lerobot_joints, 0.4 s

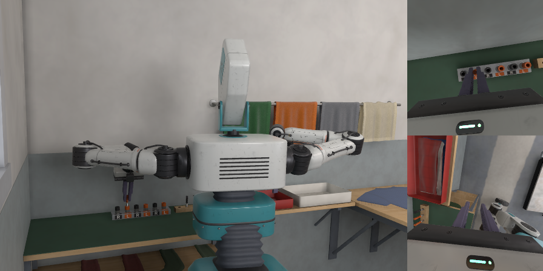R joints 112 72 -96 139 -82 92 -36, 327 -268 171, 14 -2 -99, -97 -22 -13, 34. L joints 91 65 -96 103 -107 70 -130, 542 360 90, 37 5 -93, 14 -99 0, 10. Torso joints 330. Base. Camera -1199 391 609, 97 -22 -13, -22 -98 2
{"right_j1.pos": 112.4, "right_j2.pos": 72.4, "right_j3.pos": -96.2, "right_j4.pos": 138.7, "right_j5.pos": -81.9, "right_j6.pos": 92.5, "right_j7.pos": -36.3, "right_grip.pos": 27, "left_j1.pos": 91.2, "left_j2.pos": 65.2, "left_j3.pos": -96.1, "left_j4.pos": 103.1, "left_j5.pos": -107.2, "left_j6.pos": 70.2, "left_j7.pos": -130.4, "left_grip.pos": 8, "t1.pos": 330.3, "forward.pos": 0.0, "left.pos": 0.0, "turn_left.pos": 0.0}

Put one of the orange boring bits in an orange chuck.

{"right_j1.pos": 112.4, "right_j2.pos": 72.4, "right_j3.pos": -96.3, "right_j4.pos": 138.7, "right_j5.pos": -82.0, "right_j6.pos": 92.4, "right_j7.pos": -36.3, "right_grip.pos": 27, "left_j1.pos": 90.7, "left_j2.pos": 65.1, "left_j3.pos": -96.3, "left_j4.pos": 103.0, "left_j5.pos": -107.8, "left_j6.pos": 69.6, "left_j7.pos": -130.2, "left_grip.pos": 0, "t1.pos": 330.4, "forward.pos": 0.0, "left.pos": 0.0, "turn_left.pos": 0.0}
